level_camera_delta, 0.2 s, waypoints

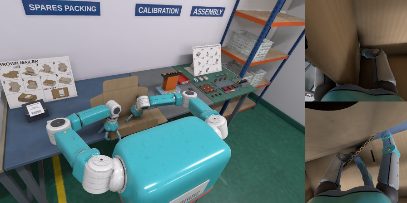R -20 853 887, -27 88 39, 76 44 -47, 0, tips 0 -9 124, 76 0 122, 0 1 120, -76 0 122. L -145 865 677, -6 98 -20, 41 21 89, 17, tips 0 18 122, 81 0 120, 0 -13 121, -75 0 122. Base. Camera 1663, 9 63 78, 99 -14 0

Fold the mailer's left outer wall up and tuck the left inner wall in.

R500501502500500501500t500528479i501500500m500468465r500500500 L494508494493501506520t500513500i506500496m500484501r490500495 B500500500
